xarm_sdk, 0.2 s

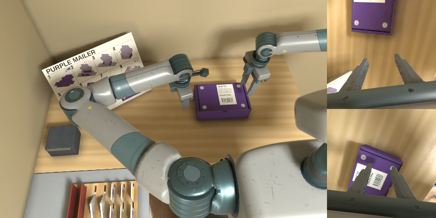R 594 -90 149, 5 3 -100, -98 -19 -5, 52. L 543 197 177, 21 -8 -97, -96 -21 -19, 71. Base. Camera -111 297 1081, 56 -2 -83, -8 -100 -3
right.set_servo_cartesian([593.8, -90.5, 149.3, -176.9, 1.3, -79.2])
right.set_gripper_position(346)
left.set_servo_cartesian([543.2, 196.6, 176.7, -168.7, -7.1, -79.2])
left.set_gripper_position(468)
base.move(0.0, 0.0, 0.0)

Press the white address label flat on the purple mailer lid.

right.set_servo_cartesian([583.2, -148.1, 172.1, -175.1, 2.3, -71.9])
right.set_gripper_position(439)
left.set_servo_cartesian([543.8, 196.7, 175.9, -168.8, -7.1, -79.1])
base.move(0.1, 0.0, 0.0)
